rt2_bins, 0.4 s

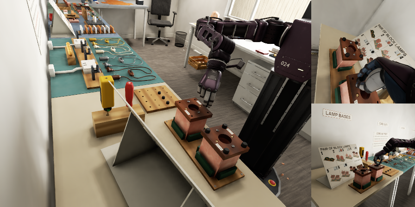R 549 -74 162, 0 0 -100, 86 50 0, 9, tips 13 27 105, 21 49 106, 5 49 105, -9 36 47, -18 34 43. Base. Camera 1048 235 519, -53 -63 -57, -81 58 10

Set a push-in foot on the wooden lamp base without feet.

0 129 135 123 128 128 128 255 128 128 128 128 128 128 128 128 128 128 128 128 128 128 128 128 128 128
